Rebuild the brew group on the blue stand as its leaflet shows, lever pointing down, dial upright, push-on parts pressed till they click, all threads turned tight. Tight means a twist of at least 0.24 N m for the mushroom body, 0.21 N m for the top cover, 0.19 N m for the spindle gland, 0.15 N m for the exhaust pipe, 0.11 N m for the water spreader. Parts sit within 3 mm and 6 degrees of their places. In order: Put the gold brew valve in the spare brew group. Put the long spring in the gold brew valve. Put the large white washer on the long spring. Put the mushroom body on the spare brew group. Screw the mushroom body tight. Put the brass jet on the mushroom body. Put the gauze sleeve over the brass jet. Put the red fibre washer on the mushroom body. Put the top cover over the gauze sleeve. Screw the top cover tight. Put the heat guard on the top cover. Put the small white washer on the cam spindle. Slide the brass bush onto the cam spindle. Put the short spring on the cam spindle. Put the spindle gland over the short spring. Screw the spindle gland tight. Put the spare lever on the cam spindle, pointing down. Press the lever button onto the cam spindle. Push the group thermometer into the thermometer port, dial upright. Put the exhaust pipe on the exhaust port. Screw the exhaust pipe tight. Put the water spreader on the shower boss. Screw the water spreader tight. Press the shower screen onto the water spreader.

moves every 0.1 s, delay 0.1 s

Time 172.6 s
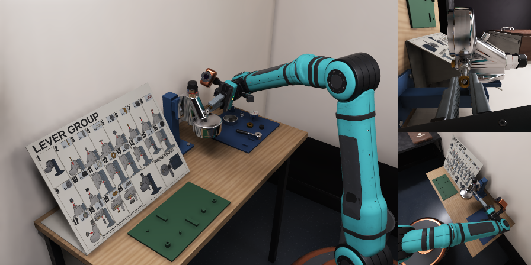C533 R510689572440500420518402487016

R493499488
R494499490
R496499493
R498499496
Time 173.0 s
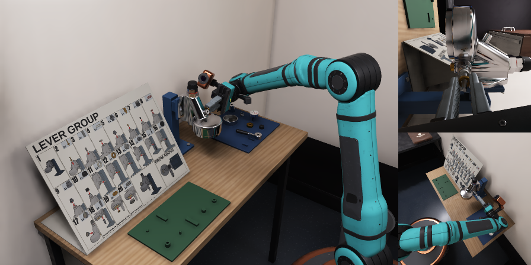C533 R508689568440500420518402487016

hold
hold
hold
R497499494
R494499490
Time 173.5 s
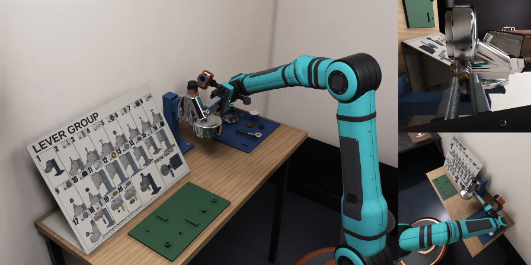C533 R507689568440500420518402487016

R493499489
R494498491
R497498494
R499498496500500500510
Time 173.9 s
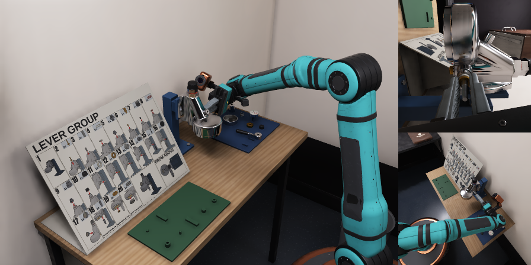C533 R505689565440500420518402487016

R500499498500500500509
hold
hold
hold
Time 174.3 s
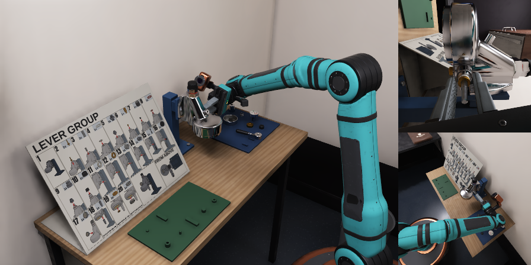C533 R505689564440500420518402487025

hold
hold
hold
hold
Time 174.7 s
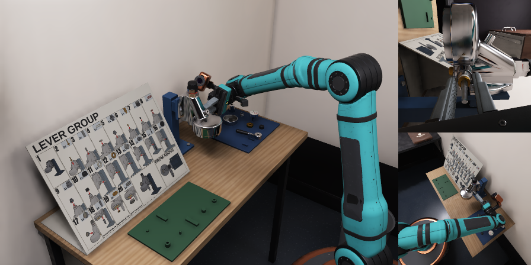C533 R505689564440500420518402487025

hold
hold
hold
hold
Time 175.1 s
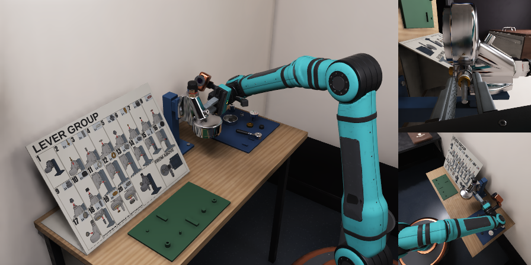C533 R505689564440500420518402487025

hold
hold
hold
hold
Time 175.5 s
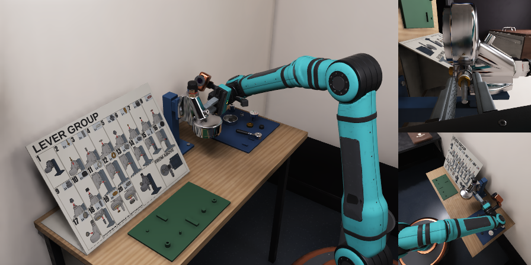C533 R505689564440500420518402487025

hold
hold
R507499507
R513499516
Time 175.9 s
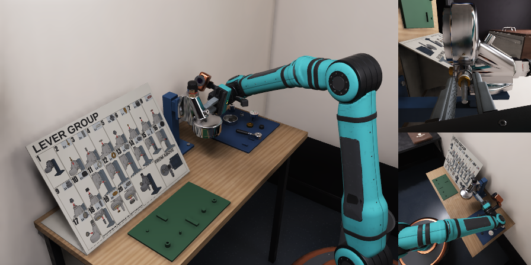C533 R505689564440500420518402487025

R519499524
R521499528501500500503
R523503531504500496500
R525508533508501491500
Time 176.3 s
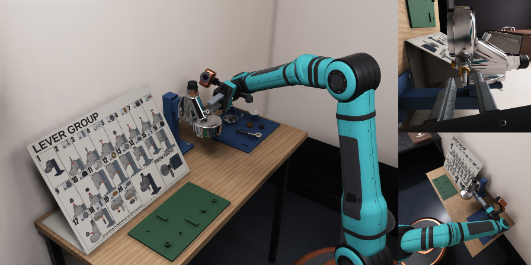C533 R511689573439500420517403486028

R527518538517503482500
R529527541525505474500
R530532545531506468500
R532534548534506466500
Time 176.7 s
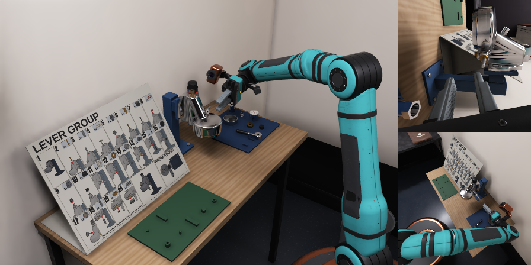C533 R521698588441536428490408462028

R533535550536506465500
R535534551537505465500
R536533552537505465500
R537531553537504466500
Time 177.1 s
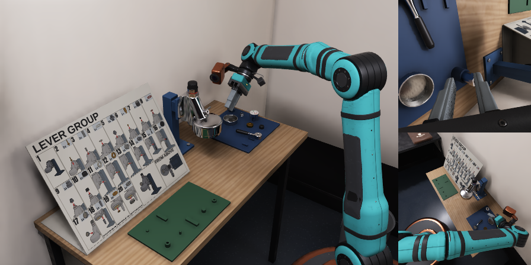C533 R533710605462581455455441433028

R535529551536503468500
R532525547533502472500
R525518537526501478500
R517512525519500484500
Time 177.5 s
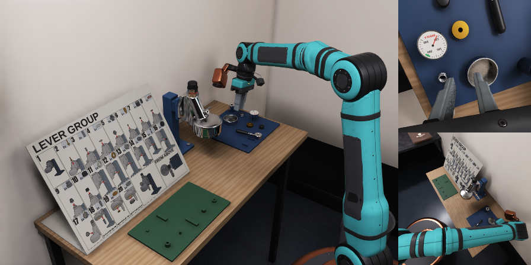C533 R544719622492599490440487421028

R510506513512500491500
R504503505
R501500501
hold
